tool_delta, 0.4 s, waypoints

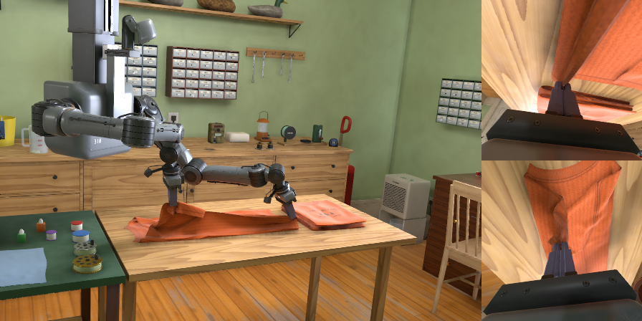R -228 549 1791, 5 98 18, -39 -15 91, 4. L 261 627 1967, 40 90 19, -43 0 90, 5. Base. Camera 692, 1 20 98, 100 -7 0

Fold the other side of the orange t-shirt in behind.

R493430479501506491496 L498473495500500500502
